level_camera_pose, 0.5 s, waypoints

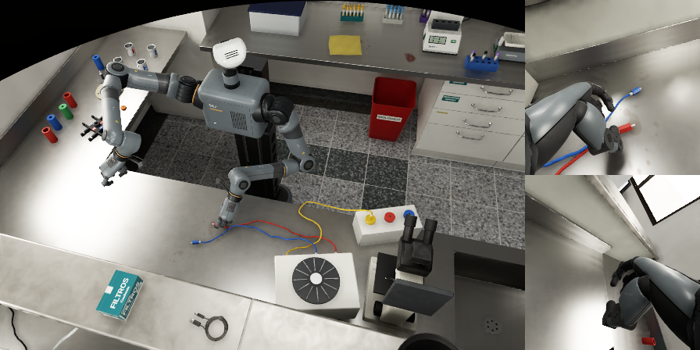R -687 1226 871, -23 95 19, -79 -7 -60, 15, tips 17 24 108, 26 68 109, 6 44 75, -13 40 67. L -288 1467 789, -41 91 3, 14 3 99, 15, tips 17 -24 107, 26 -68 109, 6 -44 75, -13 -40 67. Base. Camera 1520, -5 82 57, 100 7 0
R328806468477595519421493440015t500500500i500500500m500500500r500500500 L428867447459591503514503599015t500500500i500500500m500500500r500500500 B500500500

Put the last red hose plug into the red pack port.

R328806468477596519421493440015i500500501m500500499 L428872450456590509508494600015t500501500i500501500
